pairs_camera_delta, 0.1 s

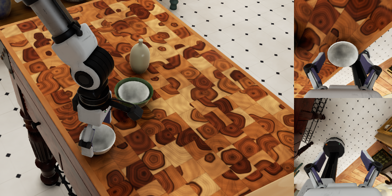R -288 299 314, -6 70 71, -31 66 -68, 96. L -119 94 854, -6 70 71, -31 67 -68, 96. Camera 717, 6 -70 -71

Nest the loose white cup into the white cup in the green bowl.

R: position x=-1 y=+0 z=+0 rotation rx=+0.0 ry=+0.1 rz=-0.1 | L: position x=+0 y=-1 z=+0 rotation rx=+0.0 ry=+0.1 rz=+0.0 grip=-18
